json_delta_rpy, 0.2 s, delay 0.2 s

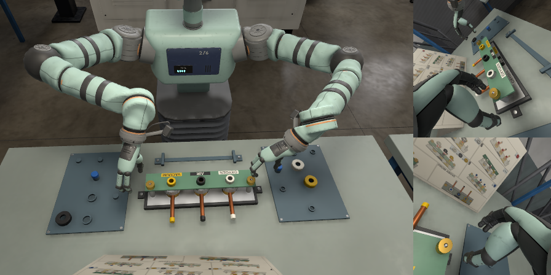R 561 -181 121, 0 -1 -100, 90 -44 0, 52, tips 13 7 104, 20 72 106, 5 72 105. L 549 182 120, 1 0 -100, -26 97 -1, 52, tips 13 -7 105, 20 -72 106, 6 -72 105. Base. Camera 988 -31 771, -65 7 -75, 7 100 2

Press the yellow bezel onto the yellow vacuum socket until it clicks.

{"right": {"position": {"x": 10.2, "y": -42.6, "z": -2.9}, "rotation": {"roll": 0.2, "pitch": 0.0, "yaw": 6.2}, "grip": 0.66}, "left": {"position": {"x": -4.4, "y": 43.0, "z": -3.8}, "rotation": {"roll": 0.2, "pitch": 0.3, "yaw": 2.4}, "grip": 0.67}}
